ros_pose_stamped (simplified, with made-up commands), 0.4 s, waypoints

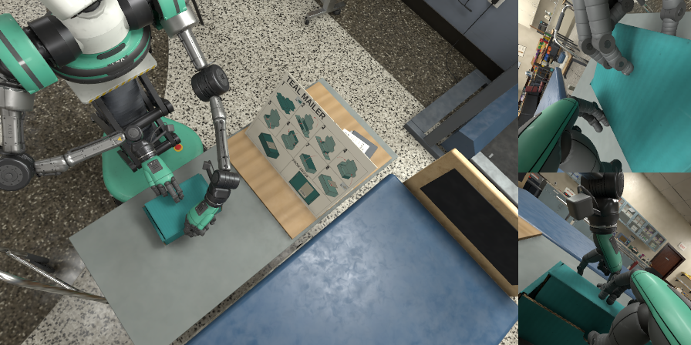R 477 -82 90, 48 -4 -88, 87 -8 48, 47, tips 15 16 124, 24 78 125, 6 78 125, -10 41 61, -22 40 55. L 617 -75 59, 32 -6 -94, 18 98 0, 49, tips 15 -15 124, 24 -79 125, 6 -79 125, -10 -40 66, -21 -39 60. Base. Camera 837 -186 1141, -21 32 -92, 64 76 12
right_pose: {position: {x: 0.4767, y: -0.0819, z: 0.0897}, orientation: {x: 0.715, y: 0.654, z: 0.167, w: 0.182}}
right_gripper: {position: 0.0469}
right_thumb: {thumb_x: 0.0152, thumb_y: 0.0161, thumb_z: 0.1243}
right_index: {index_x: 0.0239, index_y: 0.0777, index_z: 0.1252}
right_middle: {middle_x: 0.0063, middle_y: 0.0784, middle_z: 0.1249}
right_ring: {ring_x: -0.0100, ring_y: 0.0408, ring_z: 0.0614}
right_little: {little_x: -0.0217, little_y: 0.0401, little_z: 0.0551}
left_pose: {position: {x: 0.6173, y: -0.0746, z: 0.0590}, orientation: {x: 0.089, y: 0.982, z: -0.015, w: 0.165}}
left_gripper: {position: 0.0489}
left_thumb: {thumb_x: 0.0152, thumb_y: -0.0149, thumb_z: 0.1243}
left_index: {index_x: 0.0243, index_y: -0.0791, index_z: 0.1253}
left_middle: {middle_x: 0.0060, middle_y: -0.0786, middle_z: 0.1254}
left_ring: {ring_x: -0.0098, ring_y: -0.0403, ring_z: 0.0658}
left_little: {little_x: -0.0211, little_y: -0.0387, little_z: 0.0597}
base: {forward: 0.0000, left: 0.0000, turn_left: 0.000}

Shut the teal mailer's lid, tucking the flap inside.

right_pose: {position: {x: 0.4652, y: -0.0800, z: 0.0737}, orientation: {x: 0.725, y: 0.661, z: 0.131, w: 0.143}}
right_gripper: {position: 0.0590}
right_thumb: {thumb_x: 0.0151, thumb_y: 0.0101, thumb_z: 0.1243}
right_index: {index_x: 0.0235, index_y: 0.0846, index_z: 0.1252}
right_middle: {middle_x: 0.0063, middle_y: 0.0837, middle_z: 0.1251}
right_ring: {ring_x: -0.0100, ring_y: 0.0408, ring_z: 0.0635}
right_little: {little_x: -0.0219, little_y: 0.0401, little_z: 0.0569}
left_pose: {position: {x: 0.6184, y: -0.0743, z: 0.0585}, orientation: {x: 0.087, y: 0.982, z: -0.015, w: 0.166}}
left_gripper: {position: 0.0488}
left_thumb: {thumb_x: 0.0152, thumb_y: -0.0148, thumb_z: 0.1243}
left_index: {index_x: 0.0242, index_y: -0.0784, index_z: 0.1253}
left_middle: {middle_x: 0.0058, middle_y: -0.0791, middle_z: 0.1257}
left_ring: {ring_x: -0.0099, ring_y: -0.0400, ring_z: 0.0651}
left_little: {little_x: -0.0209, little_y: -0.0387, little_z: 0.0598}
base: {forward: -0.0002, left: 0.0000, turn_left: 0.000}
